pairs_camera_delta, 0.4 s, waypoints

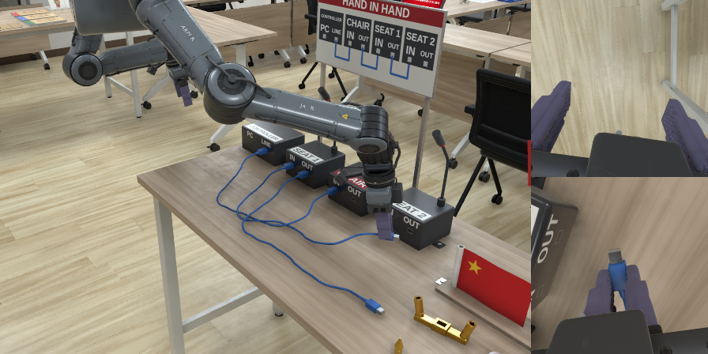R 272 122 1218, 19 90 40, -31 44 -84, 16. L -287 -281 1902, 17 84 51, 36 43 -83, 94. Camera 740, 0 -89 -46

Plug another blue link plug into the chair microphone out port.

R: position x=-60 y=-36 z=+62 rotation rx=+0.2 ry=-23.9 rz=-12.0 grip=-16 | L: position x=+0 y=+0 z=+0 rotation rx=+0.0 ry=-0.1 rz=+0.0
